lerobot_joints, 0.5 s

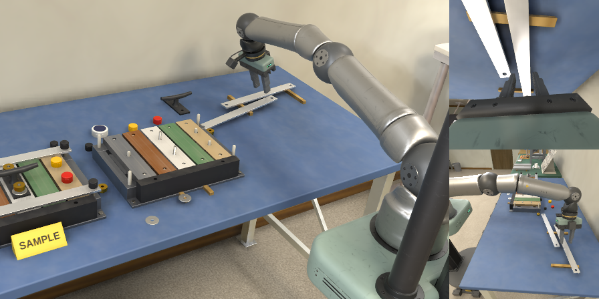R joints 11 74 24 30 -46 78 -93, 775 -158 826, 2 -38 -92, 99 14 -4, 36. Torso joints 452. Base. Camera -492 926 1592, 68 -52 -52, -55 -83 11
{"j1.pos": 11.5, "j2.pos": 74.4, "j3.pos": 23.7, "j4.pos": 29.7, "j5.pos": -46.2, "j6.pos": 78.1, "j7.pos": -93.3, "grip.pos": 32, "t1.pos": 452.2, "forward.pos": 0.0, "left.pos": 0.0, "turn_left.pos": 0.0}

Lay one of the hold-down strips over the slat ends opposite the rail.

{"j1.pos": 11.5, "j2.pos": 76.0, "j3.pos": 23.6, "j4.pos": 29.3, "j5.pos": -46.0, "j6.pos": 77.1, "j7.pos": -93.1, "grip.pos": 32, "t1.pos": 452.2, "forward.pos": 0.0, "left.pos": 0.0, "turn_left.pos": 0.0}
